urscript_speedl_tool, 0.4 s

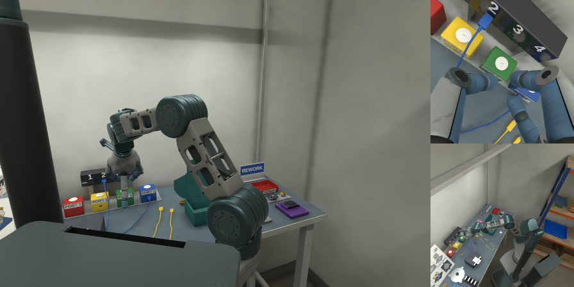R -348 397 899, -21 83 51, 95 6 30, 26, tips 0 -22 158, 28 0 159, 0 22 157, -127 0 135. Base. Camera 543, 0 27 96, 100 0 0

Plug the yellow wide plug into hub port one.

speedl(in_tool([-0.104, 0.216, 0.036, -0.22, -0.51, 0.24]), a=5)
rq_move(214)
set_thumb([0.000, 0.000, 0.000])
set_index([0.000, 0.000, 0.000])
set_middle([0.000, 0.000, 0.000])
set_ring([0.000, 0.000, 0.000])
set_base([0.000, 0.000, 0.000])
